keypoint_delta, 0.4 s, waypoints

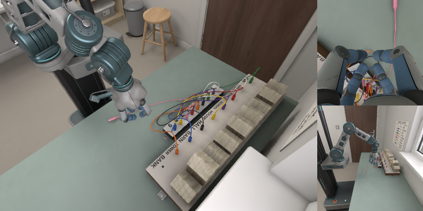R -103 532 375, 8 99 11, 51 -13 85, 23, tips 0 -21 157, 21 0 157, 0 21 157, -20 0 157. Camera 1404, -4 80 60, 100 5 0

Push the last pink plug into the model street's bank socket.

R470520596436484451427509466t500499499i501500500m500501500r499500500
